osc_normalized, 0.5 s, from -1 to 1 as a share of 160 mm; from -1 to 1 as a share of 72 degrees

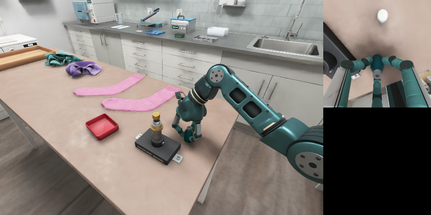R 569 -176 31, -1 0 -100, -91 -41 0, 25, tips 0 -21 152, 19 11 151, -17 10 152. Base. Camera 442 226 460, 41 -69 -60, -86 -50 -2

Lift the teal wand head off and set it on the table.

[0.000, -0.001, 0.002, 0.000, -0.001, -0.018, 0.61, 0.000, -0.125, 0.055, 0.130, 0.094, 0.074, -0.140, 0.083, 0.074, 0.000, 0.000, 0.000]
